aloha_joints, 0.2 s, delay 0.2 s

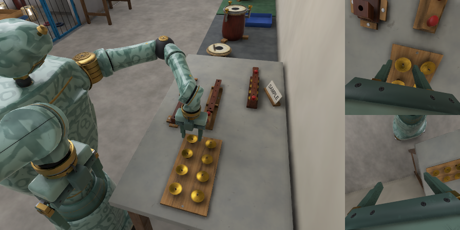R joints 141 45 -99 116 -97 117 -149, 410 -182 272, 0 0 -100, 0 100 0, 110. L joints 105 50 -99 105 120 -99 -1, 510 246 49, 0 1 -100, 100 6 0, 55. Torso joints 233. Base. Camera 706 -316 713, -32 66 -68, 92 37 -7
[1.835, 0.868, -1.736, 1.827, 2.094, -1.736, -0.017, 0.50, 2.468, 0.785, -1.728, 2.018, -1.689, 2.046, -2.607, 1.00, 0.233, 0.000, 0.000, 0.000]

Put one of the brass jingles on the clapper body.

[1.822, 0.869, -1.736, 1.828, 2.078, -1.725, -0.021, 0.50, 2.468, 0.785, -1.728, 2.018, -1.689, 2.046, -2.607, 1.00, 0.233, 0.000, 0.000, 0.000]
